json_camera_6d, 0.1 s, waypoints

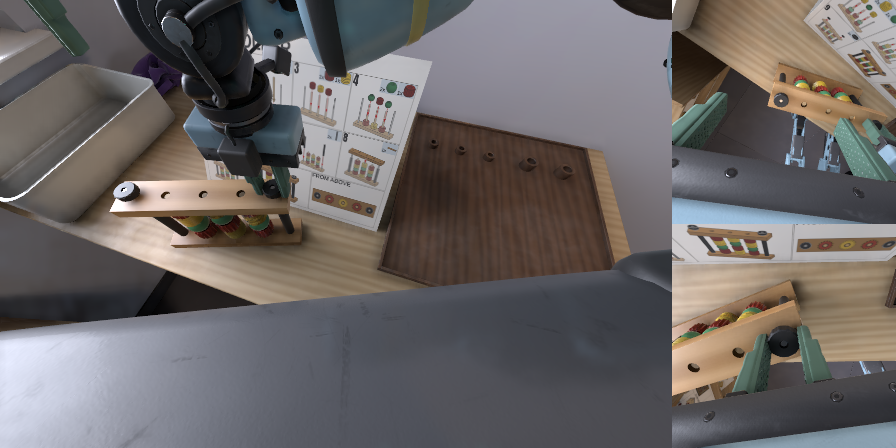R -95 -56 335, 0 46 89, 99 10 -5, 28. L -328 -182 223, 1 53 85, 100 -9 5, 110. Base. Head -6 63. Camera 1201, 0 -46 -89
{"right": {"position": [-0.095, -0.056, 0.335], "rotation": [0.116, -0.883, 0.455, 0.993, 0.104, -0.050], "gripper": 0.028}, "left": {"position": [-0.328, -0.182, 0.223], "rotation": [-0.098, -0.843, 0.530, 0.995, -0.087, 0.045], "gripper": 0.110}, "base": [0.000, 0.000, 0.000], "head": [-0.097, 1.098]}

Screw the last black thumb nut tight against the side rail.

{"right": {"position": [-0.095, -0.056, 0.335], "rotation": [0.128, -0.882, 0.454, 0.992, 0.116, -0.056], "gripper": 0.021}, "left": {"position": [-0.328, -0.182, 0.223], "rotation": [-0.098, -0.844, 0.528, 0.995, -0.087, 0.046], "gripper": 0.110}, "base": [0.000, 0.000, 0.000], "head": [-0.094, 1.096]}
